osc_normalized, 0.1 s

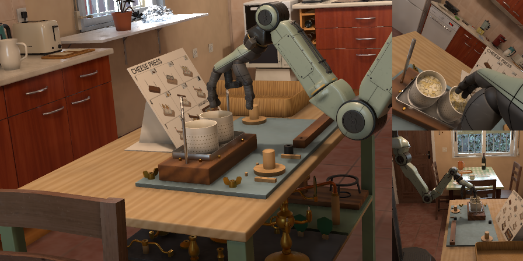R 630 -137 187, 1 0 -100, 97 -24 1, 89, tips 20 3 149, 31 111 150, 8 111 150, -14 48 79. Base. Camera 87 1520 574, 36 -90 -25, -93 -35 -8

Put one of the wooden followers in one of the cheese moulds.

[-0.116, 0.066, -0.045, -0.006, 0.001, -0.044, -0.28, 0.000, 0.022, -0.002, -0.001, -0.023, 0.001, 0.000, -0.023, 0.000, 0.000, 0.000, 0.000, 0.000, 0.000, 0.000]
